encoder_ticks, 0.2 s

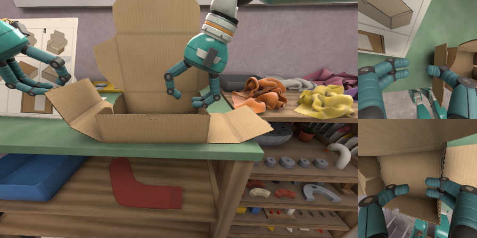R joints 84 45 -64 95 -96 71 -22, 511 -15 918, 12 36 -93, -1 -93 -36, 29, tips 0 -24 129, 12 22 131, -12 23 131. L joints 96 89 -93 105 -75 44 -55, 527 306 948, 35 -31 -88, 0 -94 33, 30, tips 0 24 129, 12 -23 131, -12 -23 131. Torso joints 464. Base. Head 0 29. Camera 197 0 1039, 88 0 -48, 0 -100 0
3007,2555,1319,3131,951,2853,1800,29,0,-24,129,12,22,131,-12,23,131,3144,3056,985,3240,1194,2550,1421,30,0,24,129,12,-23,131,-12,-23,131,464,0,0,2048,2048,2372

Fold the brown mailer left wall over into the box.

2997,2556,1320,3128,954,2843,1791,32,0,-24,130,12,27,133,-12,25,132,3113,3056,952,3221,1239,2470,1357,30,0,24,129,12,-22,131,-12,-23,131,463,0,0,2048,2048,2372
